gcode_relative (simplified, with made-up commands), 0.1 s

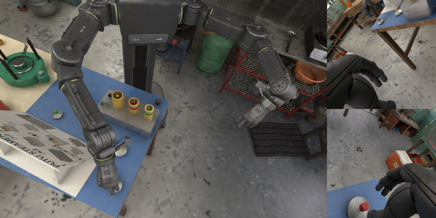R 728 -226 87, -1 0 -100, 100 1 -1, 33, tips 12 17 105, 20 62 105, 5 62 105, -8 33 56, -18 33 50. L 605 320 152, 0 1 -100, -42 91 0, 32, tips 13 -17 105, 20 -62 105, 5 -62 105, -8 -34 56, -18 -33 50. Base. Camera 869 -176 805, -48 23 -84, 22 97 14

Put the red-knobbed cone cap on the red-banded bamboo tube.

T1 G91 G1 X0.0 Y0.0 Z0.0 A0.0 B0.0 C0.0 S33.3
T2 G91 G1 X0.0 Y0.0 Z0.0 A0.0 B0.0 C0.0 S32.1
